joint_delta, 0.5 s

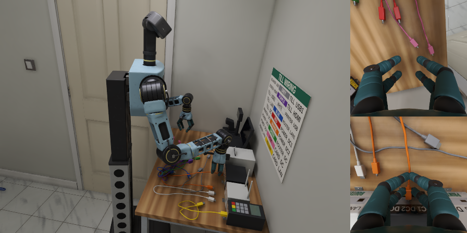R joints 11 13 -22 94 17 -101 -54, 422 -174 48, -4 1 -100, 23 97 0, 0, tips 19 -3 131, 19 6 131, -19 11 131, -19 -12 131. L joints -18 18 -9 131 15 -109 -13, 298 226 103, 0 0 -100, -84 54 0, 30, tips 18 23 131, 19 -23 131, -19 -23 131, -19 23 131. Torso joints 870. Base. Camera 71 -1097 798, 10 90 -41, 99 -9 6

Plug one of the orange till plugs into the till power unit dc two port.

R527496502463504509489500t499529479i500459465m500460469r500540470 L505499499495500499500500i500500500m500500499r500501499 B500500500
